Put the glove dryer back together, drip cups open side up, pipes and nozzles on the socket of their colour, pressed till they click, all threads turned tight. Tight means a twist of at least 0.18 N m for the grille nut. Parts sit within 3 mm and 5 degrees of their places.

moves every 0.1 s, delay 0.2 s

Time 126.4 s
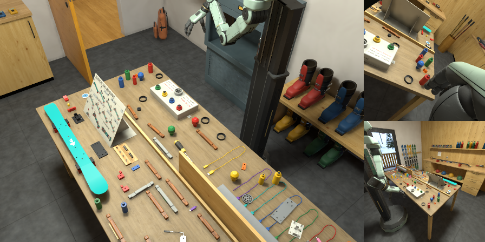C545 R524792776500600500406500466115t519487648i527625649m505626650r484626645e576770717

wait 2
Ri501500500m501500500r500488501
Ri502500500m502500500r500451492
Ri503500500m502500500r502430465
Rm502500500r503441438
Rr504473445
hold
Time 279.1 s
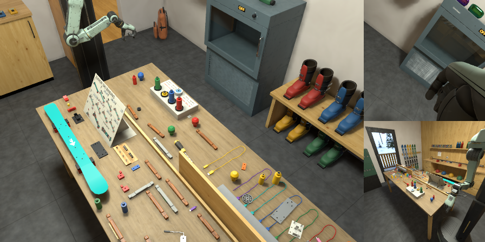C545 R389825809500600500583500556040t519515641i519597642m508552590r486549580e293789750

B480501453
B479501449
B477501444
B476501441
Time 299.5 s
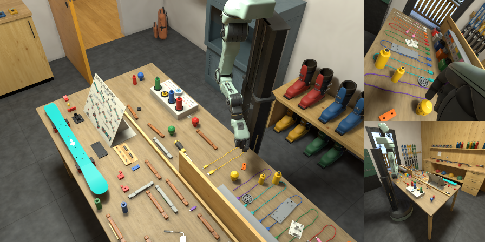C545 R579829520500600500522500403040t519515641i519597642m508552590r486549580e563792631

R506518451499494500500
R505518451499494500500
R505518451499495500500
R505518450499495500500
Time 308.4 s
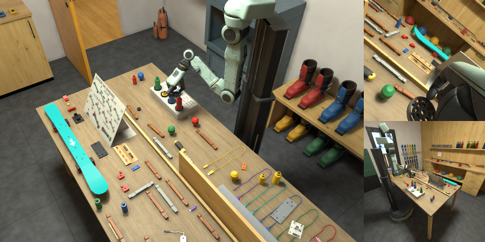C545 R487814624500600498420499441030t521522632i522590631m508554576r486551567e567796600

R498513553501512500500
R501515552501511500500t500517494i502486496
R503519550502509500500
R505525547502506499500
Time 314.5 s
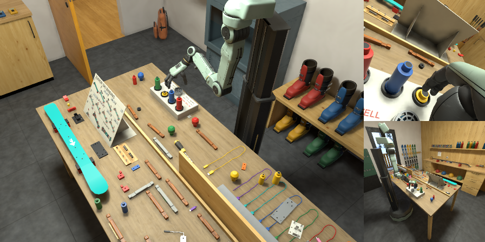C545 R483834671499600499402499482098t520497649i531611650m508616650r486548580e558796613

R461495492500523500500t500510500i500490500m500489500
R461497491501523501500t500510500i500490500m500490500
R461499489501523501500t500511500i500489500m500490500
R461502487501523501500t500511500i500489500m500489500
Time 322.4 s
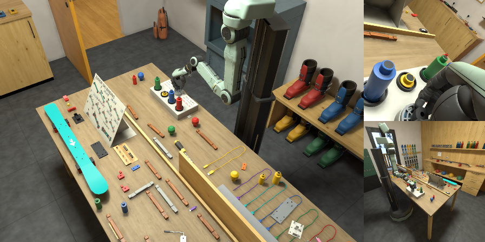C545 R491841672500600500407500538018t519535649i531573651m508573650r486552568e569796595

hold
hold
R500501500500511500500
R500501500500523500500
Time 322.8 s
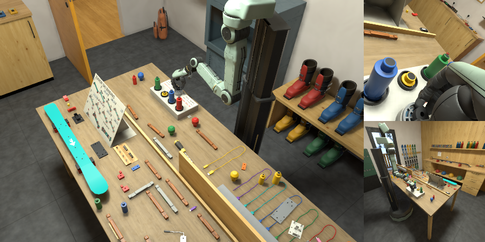C545 R491842672500600500407500538018t520535649i532572650m508572649r486552568e570796595

R500501500500527500500
R500501500500526500500
R500501500500525499500
R500501500500526499500
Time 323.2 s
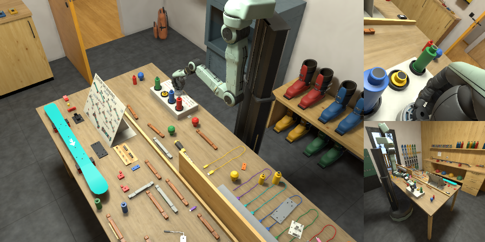C545 R491842672500600500431500572018t519535649i532572650m508573649r486552568e574795592

R500501500501526500500
R500501500501526500500
R500501500500528500500
R500501500500530499500
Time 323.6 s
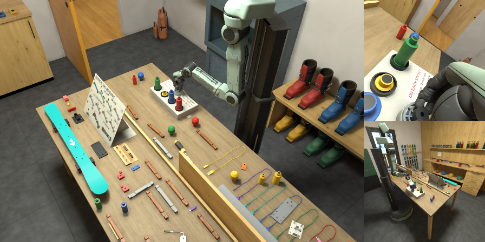C545 R491842672499600500460499592018t519535649i532572650m508572649r486552568e575795594

R500501500500530499500
R499501500500531500500
R499501500499532500500
R500500500499524499500t502507499i499496499m500498500
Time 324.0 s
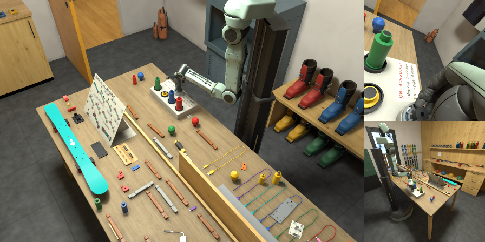C545 R491842672499600501506499600018t519535649i532572650m508572649r486552568e569796600

R499500500500511499500t501500500i500500501m500499500
Rt500499500i500501500m500501500
hold
Rt501500499i500501499m500501499
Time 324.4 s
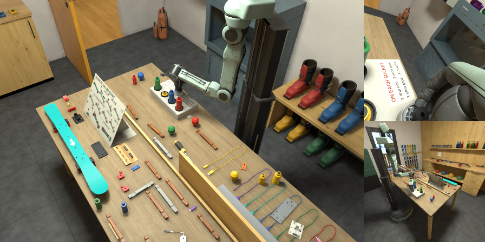C545 R491842672500600501528499596021t519533649i532573651m508574650r486552568e563796603

Rt501499500i500501500m500501500
Rt501495500i500505500m500505500r500500501
R500500500t500492500i499511499m500511500r500498505
Rt500490500i499512499m500513500r500497508
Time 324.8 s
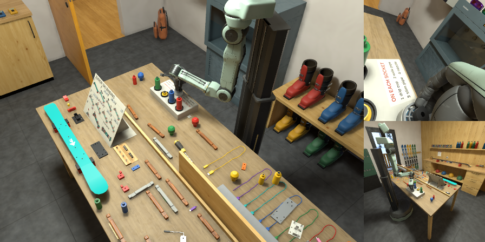C545 R490842672500600501528499596025t519531649i532576651m508576650r486552568e563796603

Rt500494500m500509500r500497508
Rt500499500m500503500r500499506
Rr500500504
hold
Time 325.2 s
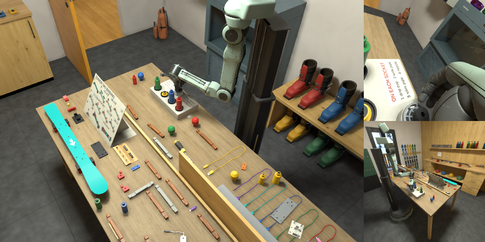C545 R491842672500600501528500596045t519523649i531587650m508588650r487548577e563796603

Rr500500501
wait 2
R502501506
R503502512
R497502514499498500500
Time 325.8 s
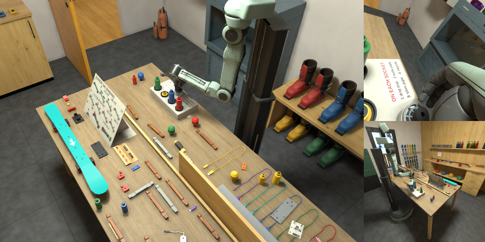C545 R491842672500600501527500596044t519524649i531587650m508588650r487549579e563796604

R491500515500496500500
R493500517501496500500t502505500
R500500518500496500500t501508499
R509500515500495500500t500511499
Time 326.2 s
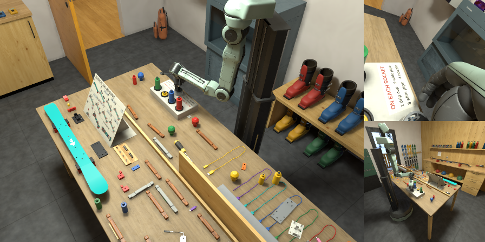C545 R489843679500600500523500597051t520517649i531587650m508588650r487549579e560796606

R516500509501495500500t497512499
R519500499501495500500t493509499
R518501489500495499500t490502499
R510502482500495499500t491496500
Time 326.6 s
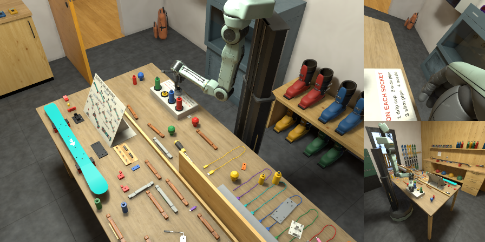C545 R492842684499600500518500598038t526531648i531588650m508588650r487549579e563796604

R499502480500495500500t494491501
R489501484500495500500t497489502
R483501490500495500500t501488502
R480501499500495500500t505490502
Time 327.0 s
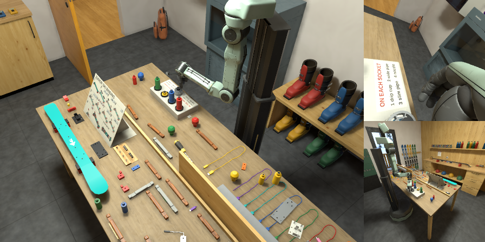C545 R495842677500600500511500599036t514533647i531588650m508588650r487549579e568796601

R481500507500495500500t509495501
R487500514500495500500t510501501
R496500518500496501500t508506500
R506499516500496501500t505510500
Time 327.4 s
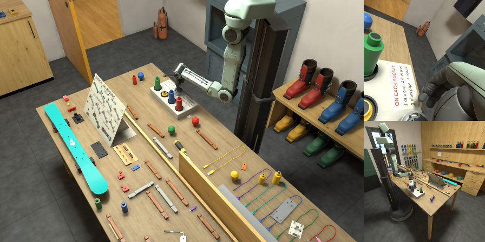C545 R488842678501600500503500600054t516515649i531588650m508588650r487549579e563796603

R513499511501495500500t500513499
R517500503501495500500t494514499
R518501495500495500500t491511499
R516501488500495499500t482509499
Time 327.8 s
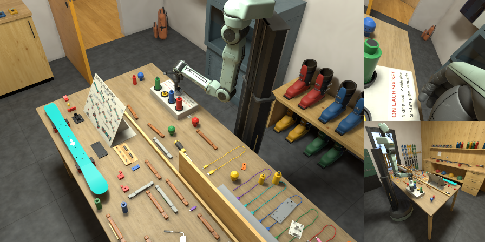C545 R489842683499600500497500600049t534519649i531588650m508588650r487549579e565796602

R511501483500494498500
R502501481499493499500t477491502
R492503482499494499500t481481503
R486503489499494499500t483471505
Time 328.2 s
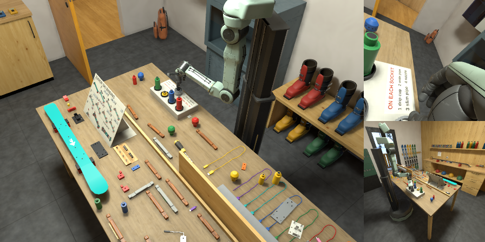C545 R492842679499600501491499600021t526548643i531588650m508588650r487549579e570796599

R484502495499494499500t487463506
R489502502499494499500t493458506
R496503507499495500500t497457505
R505505509499495500500t501459503
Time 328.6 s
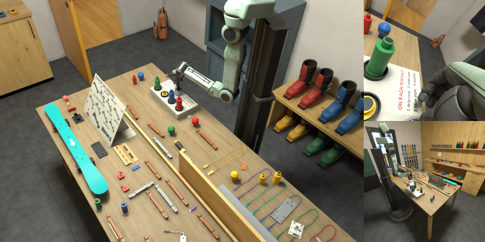C545 R486841679500600501483499598024t510545643i531588650m508588650r487549579e566796602

R512506507499496500500t505463502
R518506500500496500500t504467500
R520506491500495499500t502470500
R517506482500495499500
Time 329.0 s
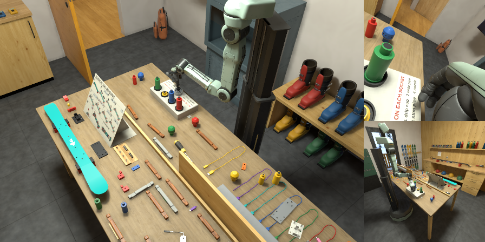C545 R487841685499600500476500597044t518524648i531588650m508588650r487549579e566796602

R512506475500495499500
R501504473499495500500t500467499
R490500481500495500500t503501500
R483501492500495499500t502522501
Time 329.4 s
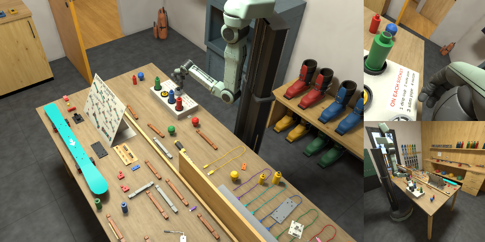C545 R492842679500600500469500595068t516501649i531588650m508588650r487549579e572796597

R481501502500495500500t502525501
R485500510500496500500t501518499
R491499514500496500500t501509499
R500499516500495501500t499510499
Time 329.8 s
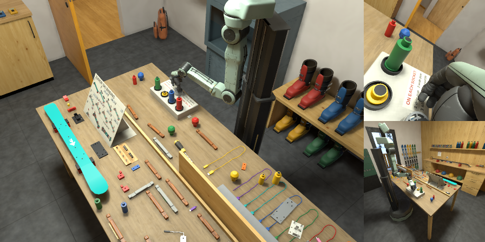C545 R485843676500600500462500593053t519516649i531588650m508588650r487549579e569796599

R508499516500495501500t496510499
R515500511500495500500t493509499
R519501505500495499500t487508499
R516501500t486499500
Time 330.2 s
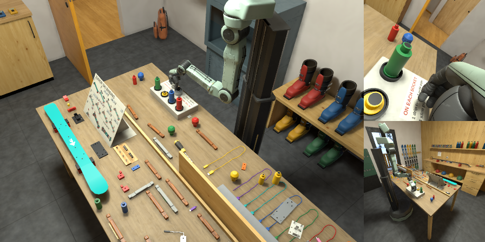C545 R484842682499600500456500590043t530526648i531588650m508588650r487549579e567796600

Rt490493501
Rt495491501
Rt502494501
Rt505495501
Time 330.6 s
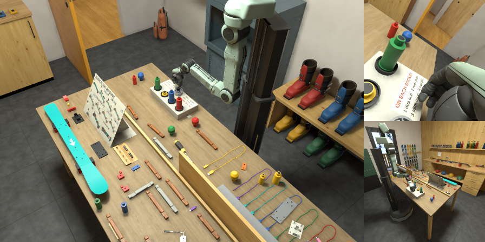C545 R490842682500600500453500588039t514530648i531588650m508588650r487549579e569796598

Rt507496501
R503500495500499500500t507496500
R505500488500497500500t507496500
R502501483500496500500t507495501
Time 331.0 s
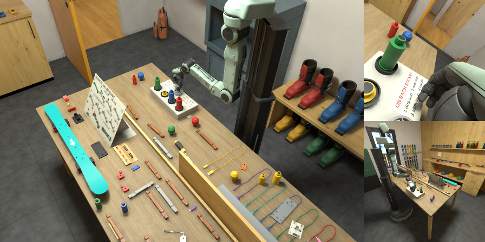C545 R490842683500600500453500588042t516527648i531588650m508588650r487549579e569796598

R495500481500496501500t507494501
R488500484500496501500t509496501
R482500492500496500500t508500500
R481500501500496500500t504503500
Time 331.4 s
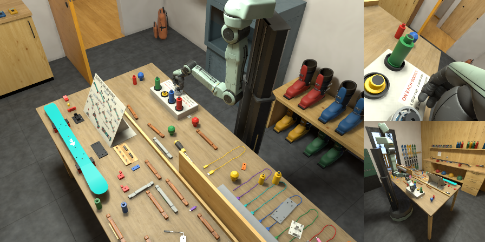C545 R490843676500600500447500585048t519520649i531588650m508588650r487549579e573796595

R485500509500496500500t499504500
R492499514500495500500t496504500
R500499516500495500500t495504500
R509499514500496500500t493505499
